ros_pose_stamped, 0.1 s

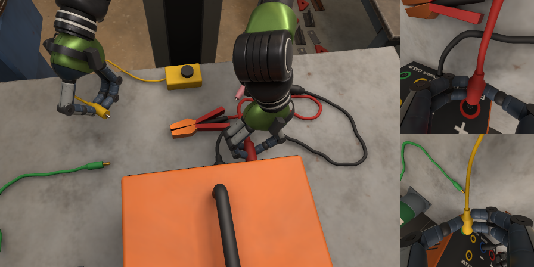R 371 -211 139, 42 1 -91, -73 60 -33, 10, tips 0 -14 129, 12 13 130, -12 14 130. L 464 67 60, 34 -33 -88, 0 94 -35, 18, tips 0 30 129, 12 -5 129, -12 -6 130. Base. Camera 641 -65 617, -39 8 -92, 14 99 3
right_pose: {position: {x: 0.3709, y: -0.2109, z: 0.1395}, orientation: {x: -0.436, y: 0.874, z: -0.092, w: 0.195}}
right_gripper: {position: 0.0098}
right_thumb: {thumb_x: 0.0000, thumb_y: -0.0136, thumb_z: 0.1290}
right_index: {index_x: 0.0115, index_y: 0.0131, index_z: 0.1301}
right_middle: {middle_x: -0.0115, middle_y: 0.0135, middle_z: 0.1301}
left_pose: {position: {x: 0.4644, y: 0.0671, z: 0.0601}, orientation: {x: -0.031, y: 0.969, z: -0.177, w: 0.169}}
left_gripper: {position: 0.0184}
left_thumb: {thumb_x: 0.0000, thumb_y: 0.0299, thumb_z: 0.1286}
left_index: {index_x: 0.0115, index_y: -0.0051, index_z: 0.1288}
left_middle: {middle_x: -0.0115, middle_y: -0.0061, middle_z: 0.1298}
base: {forward: 0.0000, left: 0.0000, turn_left: 0.000}

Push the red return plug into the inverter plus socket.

right_pose: {position: {x: 0.3715, y: -0.2111, z: 0.1392}, orientation: {x: -0.436, y: 0.874, z: -0.092, w: 0.195}}
right_gripper: {position: 0.0000}
right_thumb: {thumb_x: 0.0000, thumb_y: 0.0016, thumb_z: 0.1201}
right_index: {index_x: 0.0115, index_y: -0.0049, index_z: 0.1163}
right_middle: {middle_x: -0.0115, middle_y: -0.0017, middle_z: 0.1199}
left_pose: {position: {x: 0.4822, y: 0.0667, z: 0.0587}, orientation: {x: -0.032, y: 0.970, z: -0.179, w: 0.162}}
left_gripper: {position: 0.0036}
left_thumb: {thumb_x: 0.0000, thumb_y: 0.0110, thumb_z: 0.1207}
left_index: {index_x: 0.0115, index_y: 0.0104, index_z: 0.1166}
left_middle: {middle_x: -0.0115, middle_y: 0.0094, middle_z: 0.1182}
base: {forward: -0.0001, left: 0.0000, turn_left: 0.000}
